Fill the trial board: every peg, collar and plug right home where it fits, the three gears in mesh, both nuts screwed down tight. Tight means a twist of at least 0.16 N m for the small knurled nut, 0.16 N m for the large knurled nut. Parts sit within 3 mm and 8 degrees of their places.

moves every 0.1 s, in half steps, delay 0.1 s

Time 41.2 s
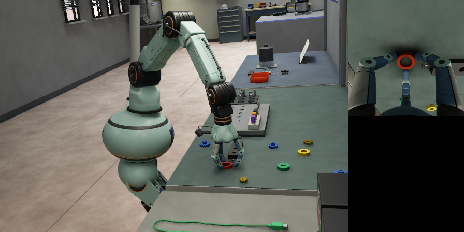C517 R533643565500600500572500569044t500470646i526515646m474515646e505525626

Rt500504500i496498500m504498500
Rt500504500i496498500m504498500
Rt500501499i498499499m502499499
R500498500t500506498i492495497m508495497
R500494500t500510496i487492494m513492494
R500480500t500512495i485491493m515491493
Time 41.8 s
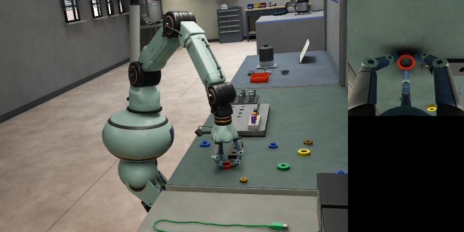C517 R533643565500600500572500569038t500473646i523514646m477513646e505524626

R502464503t500511496m514492494
R508454517i486492494
R514450535
R524458557
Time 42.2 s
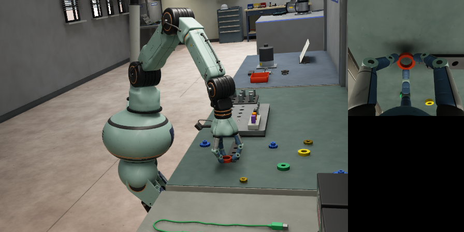C517 R534635568500600499572500569037t500474646i523513646m477513646e504518631

R534468577
R539478591
R542480598
R544482600
